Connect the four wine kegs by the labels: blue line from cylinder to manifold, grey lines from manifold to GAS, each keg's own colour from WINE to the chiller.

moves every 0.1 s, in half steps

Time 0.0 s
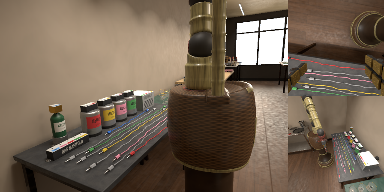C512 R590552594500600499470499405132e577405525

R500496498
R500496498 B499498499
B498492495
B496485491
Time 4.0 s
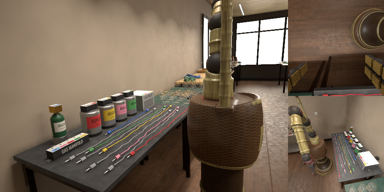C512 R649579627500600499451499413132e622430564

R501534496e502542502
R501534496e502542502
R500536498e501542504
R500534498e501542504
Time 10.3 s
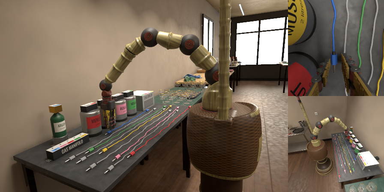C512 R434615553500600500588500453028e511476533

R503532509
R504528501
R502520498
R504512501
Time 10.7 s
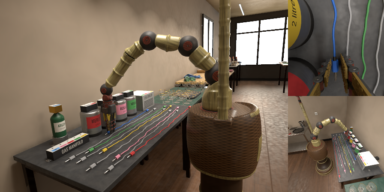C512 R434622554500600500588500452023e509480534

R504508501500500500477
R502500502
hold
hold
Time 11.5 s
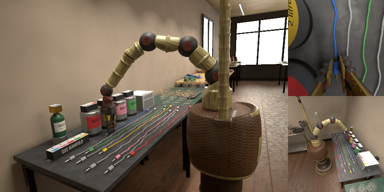C512 R434623554500600500588500452016e509481534

hold
hold
R505470495502498500500
R508442489508494503500
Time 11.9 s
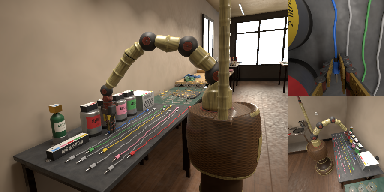C512 R434622553500600501588500452016e510480534

R507410471521484506500
R509400451533476508500
R498406422541472509500
R487426402543470510500
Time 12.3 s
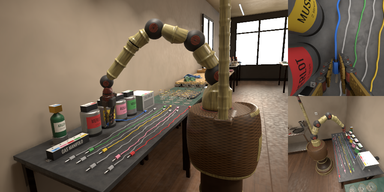C512 R435603544492597521594515468016e519464520

R478452388545468510500
R475468382543468512500
R475474380543470512500
R473474379542470514500
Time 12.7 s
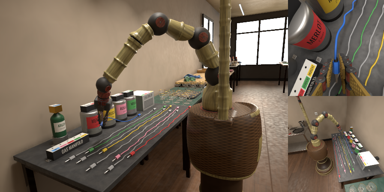C512 R429595519477585547596528497016e522464498

R473474379542468514500
R473476379543468512500
R473474381543468512500
R471476381543468512500
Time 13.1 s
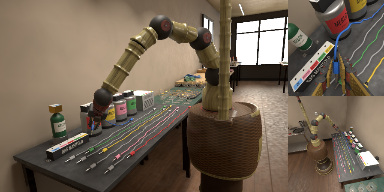C512 R422590493457564563590532529016e522471478

R466476384542468514500
R455476390542468514500
R431478412543468512500
R405482440543468512500
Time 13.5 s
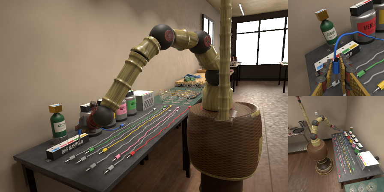C512 R412585469437539567577526558016e520485462

R388490490543468512500
R384496532544466514500
R386500559544466514500
R393504566541468511500
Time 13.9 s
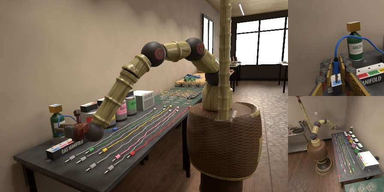C512 R387584471420512559560511579016e510502465

R412520557531476508500
R437538545519486506500
R468546529
R491544517502498500500
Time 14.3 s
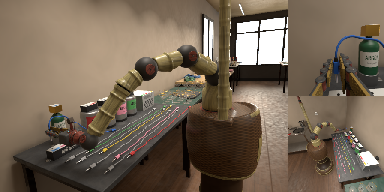C512 R372592479413500550550500587016e503517472

R502532511
R503522509
R503510507
hold
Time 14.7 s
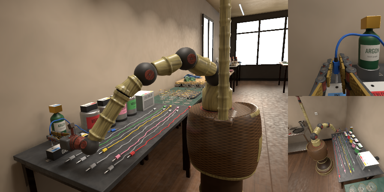C512 R372598480413500550550500587016e502522473

R502496502
hold
hold
R504504503
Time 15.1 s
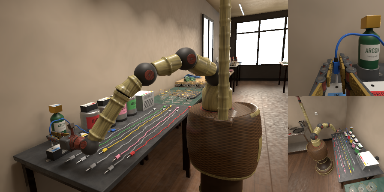C512 R372598480413500550550500587016e501522473

R502512502
R502518502
R502516500
R504514501
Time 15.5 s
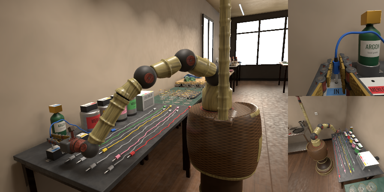C512 R371602481413500550550500587016e501526472

R504514501
R504510501
hold
hold
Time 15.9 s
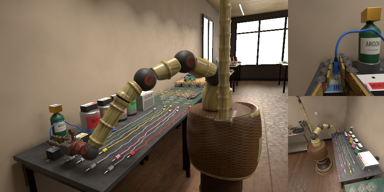C512 R372604480413500550550500587016e501528472

R504510501
R504520503500500498500
R506532503501500496500
R506538503499500494500
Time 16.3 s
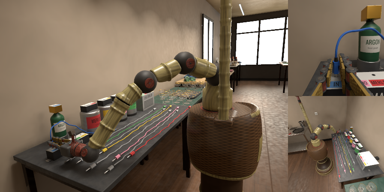C512 R372606480414499550550500586016e500531472

R508546503497498491500
R509556506496498489500
R511552506496500489500
R513558508496500487500
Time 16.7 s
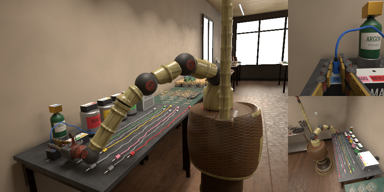C512 R372609480413500550550499587016e500534472

R513560508
R513556508
R509538506496500491500
R507518505497500495500
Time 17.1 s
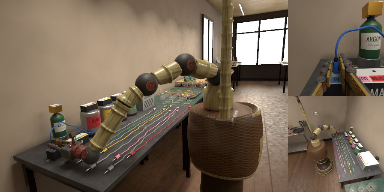C512 R372609480413499550550499587016e500535472

R506504503496500497500
R504496503496500499510
R504494503498500502508
hold
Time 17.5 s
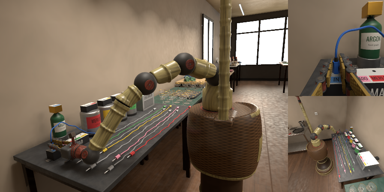C512 R371609480413499550550499587018e500533472

hold
hold
R504494503498500500500
R504494503
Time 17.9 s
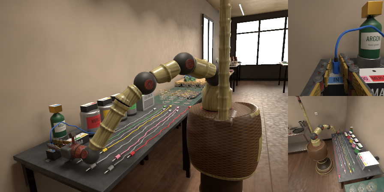C512 R371609480413500550550500587023e500533472

hold
hold
hold
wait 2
R529484485503496494500
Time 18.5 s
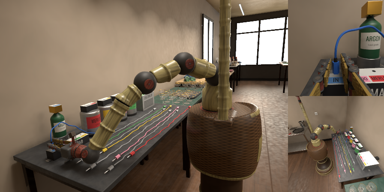C512 R372609480413500550550499587024e500532472

R558474470504494489500
R584458454501492484500
R599454447495494485504
R600448453475504493500
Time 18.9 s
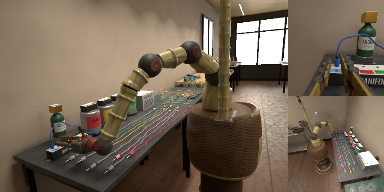C512 R390601470411510545544497589024e508512468

R591448468453518502500
R575440489441528510500
R565434512441532514500
R549432533444534516500
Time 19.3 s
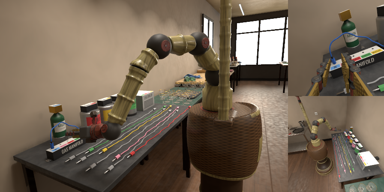C512 R405589469419524553558535573028e518492465

R535434543448536519500
R526438549448538519500
R521440551449540521500
R519440552451540524500
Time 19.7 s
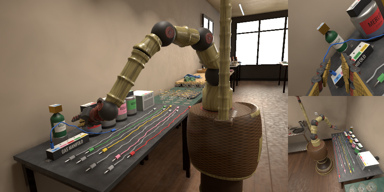C512 R410577480430534563566565537028e524479470

R519442550451540526500
R519442550453540526500
R519444552455540526500
R519448552455540526500
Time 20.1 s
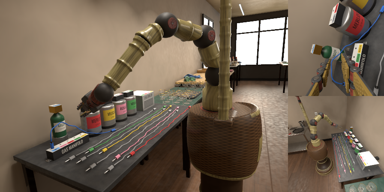C512 R414566490441545567555583493028e528469477

R519452552455542526500
R521454555457542527500
R520458557459542525500
R522464559459544525500
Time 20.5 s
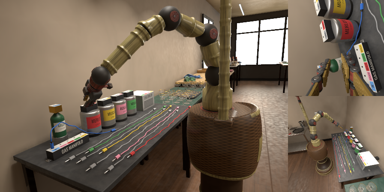C512 R418557502452556568530583453028e533460485

R522468561459546525500
R523474563461546525500
R523480563463548526500
R525490563463548524500
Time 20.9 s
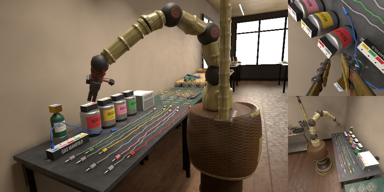C512 R422553516463567564494567426028e537455493

R523496565465550522500
R525504565465552522500
R523512565467552523500
R523518563468552521500
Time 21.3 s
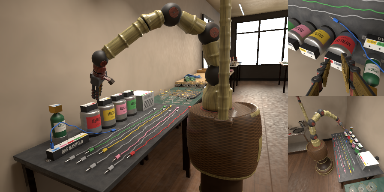C512 R426556529474577558455543422028e538453501

R523524561468554519500
R522528557470554519500
R521534555472554517500
R521540553472556517500
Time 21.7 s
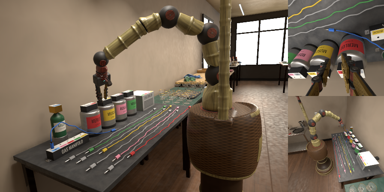C512 R430563541485586548422519441028e536455508

R519544550470558517500
R518550546473558515500
R515552539473558513500
R516558535475558514500
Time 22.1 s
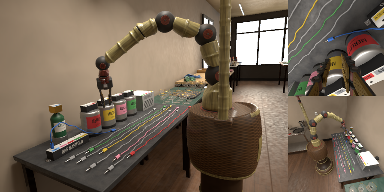C512 R434575550493594534402501478028e532459516

R513560531475558514500
R511562526476558512500
R510564522476558510500
R509566518476560508500
